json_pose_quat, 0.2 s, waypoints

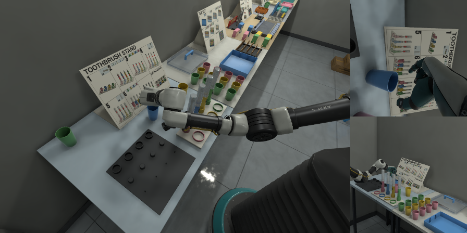R 635 -503 118, -16 -69 -71, 98 -21 -1, 48, tips 15 4 124, 15 89 126, 6 44 74, -10 40 66, -22 39 60. Base. Camera 636 36 643, -14 -64 -76, -99 12 8
{"arm": {"position": [0.635, -0.503, 0.118], "rotation": [0.235, 0.719, 0.582, -0.299], "gripper": 0.048, "thumb": [0.015, 0.004, 0.124], "index": [0.015, 0.089, 0.126], "middle": [0.006, 0.044, 0.074], "ring": [-0.010, 0.040, 0.066], "little": [-0.022, 0.039, 0.060]}, "base": [0.000, 0.000, 0.000]}

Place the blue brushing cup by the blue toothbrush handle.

{"arm": {"position": [0.636, -0.505, 0.110], "rotation": [0.238, 0.720, 0.578, -0.300], "thumb": [0.015, 0.004, 0.125], "ring": [-0.010, 0.040, 0.065], "little": [-0.021, 0.039, 0.059]}, "base": [0.000, 0.000, 0.001]}
